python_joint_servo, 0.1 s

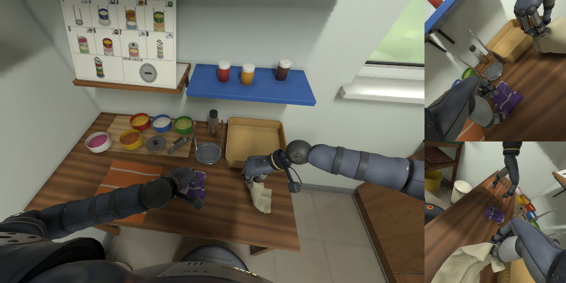R joints 69 48 -100 107 92 -39 -40, 417 -98 154, 0 0 -100, 0 100 0, 0, tips 14 35 125, 21 49 125, 4 49 125, -13 47 122, -28 49 109. L joints 13 47 -57 136 4 -78 58, 356 133 152, 0 0 -100, -98 20 0, 42, tips 15 -18 125, 21 -75 126, 4 -76 126, -13 -76 122, -27 -78 110. Torso joints 847. Base. Head 8 52. Camera 124 10 751, 61 9 -79, 14 -99 0
right.servo_j([1.213, 0.833, -1.754, 1.870, 1.613, -0.676, -0.701])
right.gripper.move(0.000)
right.move_thumb(0.014, 0.035, 0.125)
right.move_index(0.021, 0.049, 0.125)
right.move_middle(0.004, 0.049, 0.125)
right.move_ring(-0.013, 0.047, 0.122)
right.move_little(-0.028, 0.049, 0.109)
left.servo_j([0.229, 0.814, -1.000, 2.369, 0.071, -1.369, 1.021])
left.gripper.move(0.042)
left.move_thumb(0.015, -0.018, 0.125)
left.move_index(0.021, -0.075, 0.126)
left.move_middle(0.004, -0.076, 0.126)
left.move_ring(-0.013, -0.076, 0.122)
left.move_little(-0.027, -0.078, 0.110)
torso.move(0.847)
base.move(0.000, 0.000, 0.000)
head.move(0.140, 0.908)

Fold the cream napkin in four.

right.servo_j([1.280, 0.809, -1.768, 1.914, 1.599, -0.690, -0.607])
right.move_thumb(0.016, 0.051, 0.120)
right.move_index(0.020, 0.039, 0.121)
right.move_middle(0.004, 0.045, 0.123)
right.move_ring(-0.013, 0.048, 0.122)
left.servo_j([0.229, 0.815, -1.000, 2.369, 0.071, -1.368, 1.021])
left.move_index(0.021, -0.076, 0.125)
head.move(0.142, 0.908)
